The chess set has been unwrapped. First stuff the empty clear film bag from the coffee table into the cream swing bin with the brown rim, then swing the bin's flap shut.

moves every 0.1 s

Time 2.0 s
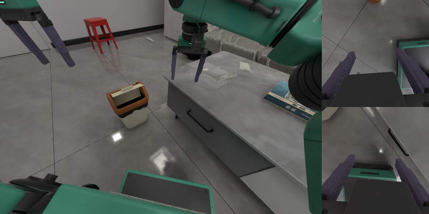C548 R525564345500600500598500482080e559517280 L423541332500600500598500483080e417504262

R501499499 L501499499
R504500502501501500500
R509502507503502499500
R518504515507503498500
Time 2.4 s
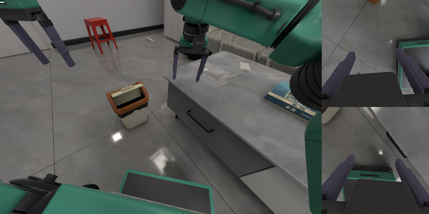C548 R527565347501600503598499481080e560517280 L423541332500600500598500483080e417504262

R528506523510505496500
R537508529513507495500
R542510534515509495500e516502497
R544510536516509495500e514502497
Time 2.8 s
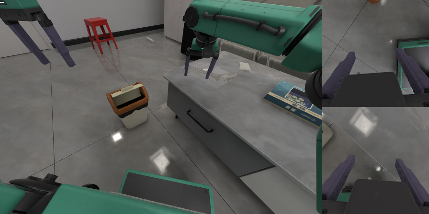C548 R543569360509597521595498470080e566518279 L423541332500600500598500483080e417504262

R545509536517509494500
R546509536517509494500
R545509537517509494500
R544509536516509494500
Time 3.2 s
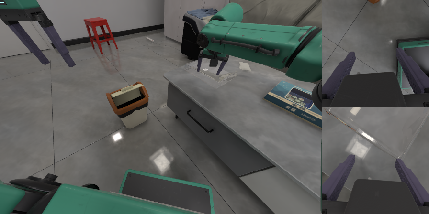C548 R562573376521589541590498457080e571521280 L423541332500600500598500483080e417504262

R541511534515508494500
R533516528512506496500
R521521521507503498500e502523510
R512521515e500524510
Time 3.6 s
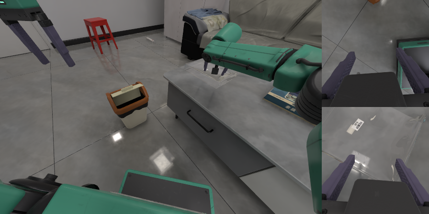C548 R574581387529582550587500450080e573528283 L423541332500600500598500483080e417504262

R507518510502501499500e499520508
R504511505 L500499499
hold
hold
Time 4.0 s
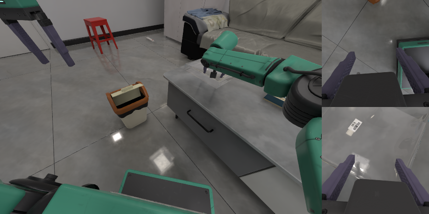C548 R576585389530581551586500450080e573534285 L423541332500600500598500483080e417504262

R500499499
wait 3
R500498498
hold
R501499499
hold
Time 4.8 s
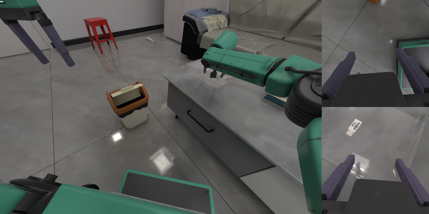C548 R576584389530581551586500450080e573533285 L423541332500600500598500483080e417504262

hold
R500503499
R500508500
R500513500499499500500
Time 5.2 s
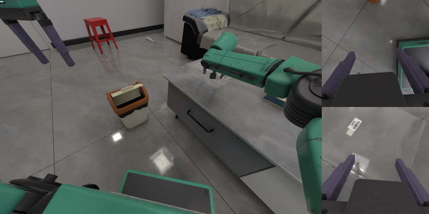C548 R576586389530581551586500450080e573534285 L423541332500600500598500483080e417504262

R500515500
R500513500
R499509498
R494504495
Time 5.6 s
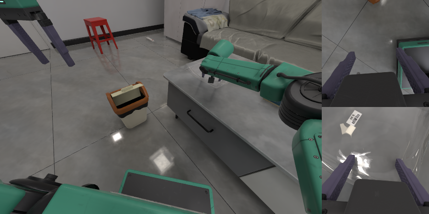C548 R575592389529581551587500450080e573537286 L423541332500600500598500483080e417504262

R488501490
R479501483
R471501477e505485493
R466500473e503484493
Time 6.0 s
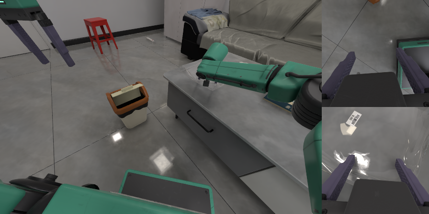C548 R567592383529581551587500450080e576532283 L423541332500600500598500483080e417504262

R465500472e500486494
R466500473
R468500476
R476500482
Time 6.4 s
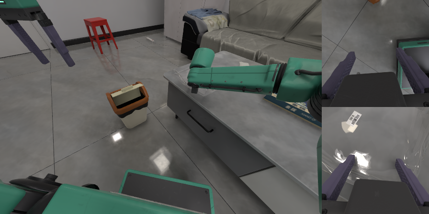C548 R553592372529581551587500450080e576527281 L423541332500600500598500483080e417504262

R485500488
R493500494
hold
hold
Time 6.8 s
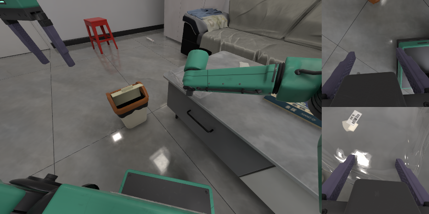C548 R548592369529581551587500450080e575526281 L423541332500600500598500483080e417504262

hold
hold
R501495500
R501488499
R501477499
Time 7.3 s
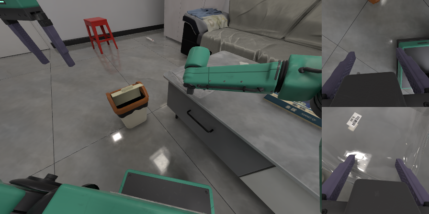C548 R548589369529581550587500450080e575525280 L423541332500600500598500483080e417504262

R503469498501501500500e500488494
R512468492e508486488
R522471484e519487481
R531474478e527490475
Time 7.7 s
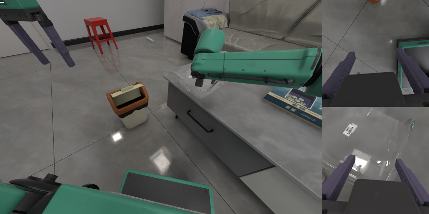C548 R555576365530581551586500450080e579520275 L423541332500600500598500483080e417504262

R536476475e529493472
R537478474e529496470
R537479474e527498470
R533481477499500500500
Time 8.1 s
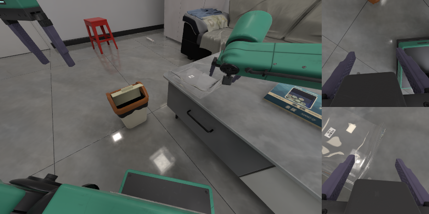C548 R570567354529581551587501450080e592518262 L423541332500600500598500483080e417504262

R528484480
R520488486
R513492491
R507496495
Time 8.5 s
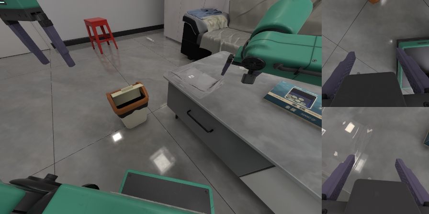C548 R578563349529581551587500450080e598519255 L423541332500600500598500483080e417504262

hold
hold
hold
L499499499
L496499499501500499500
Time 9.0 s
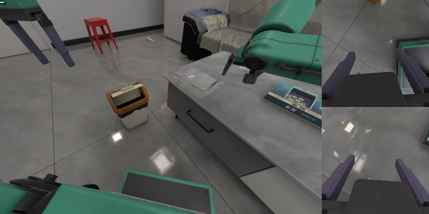C548 R578563349529581551587500450080e598519254 L423541332500600500598500483080e417504262

L490500500503499498500
L484501500504498496500
L477503500505498494500
L472506501507498493500e483513489
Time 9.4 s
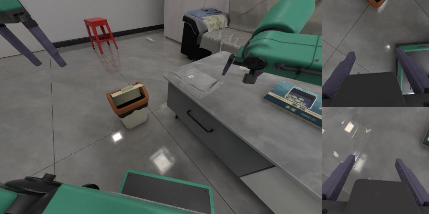C548 R578563349529581551587500450080e598519254 L415542333507600507599494485080e412508260

L468510501508498491500e481517487
L466514502509499490500e478523487
L466521504510500489500e475529489
L470529507511501489500
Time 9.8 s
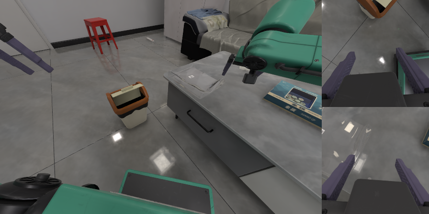C548 R578563349529581551587500450080e598520254 L401550334523595521597480484080e402518254

L477535512511502489500
L487540518511505489500e481543502
L500544525511508489500e485546509
L515545533512512490500e490548517
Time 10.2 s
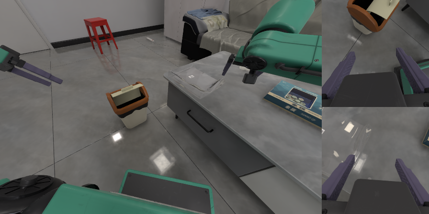C548 R578562349529581551587500450080e598519254 L397568343542585532590467471080e394536255

L531541540513515492500e495546526
L548534547515517494500e503541532
Re500500500 L565525551516520496500e510534538
L581516551515520497500e517526543
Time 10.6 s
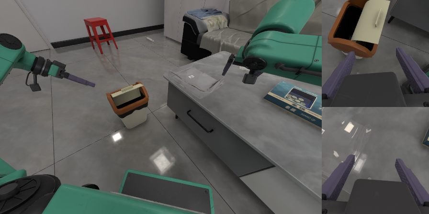C548 R578563349529581551587500450080e599519254 L420582364558573535574469441080e395554268

L597507547511517497500e525518549
L607505539503511495500e531509548
L611501529498507494500e536499547
L610496519497505497500e539492542
